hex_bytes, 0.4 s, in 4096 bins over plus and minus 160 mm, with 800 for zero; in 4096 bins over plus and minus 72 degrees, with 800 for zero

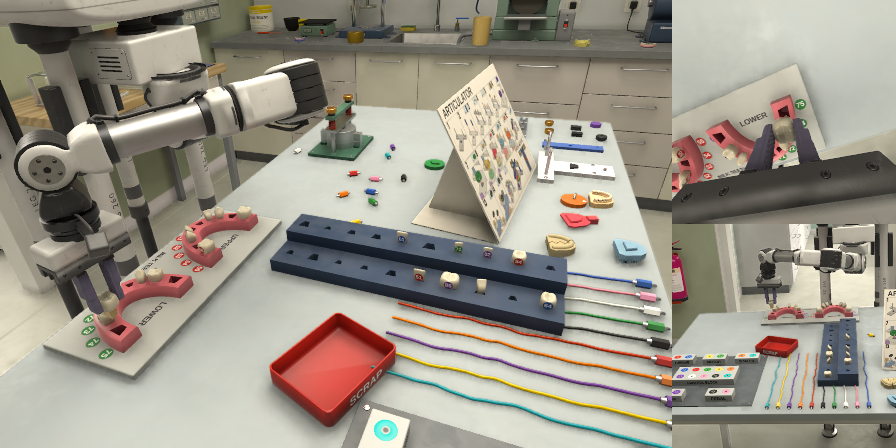R -367 429 523, 1 100 0, -52 1 -85, 26. Base. Camera 531, -3 52 86, 100 5 0

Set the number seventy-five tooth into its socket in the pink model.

8117FB938800800800FFF800800800
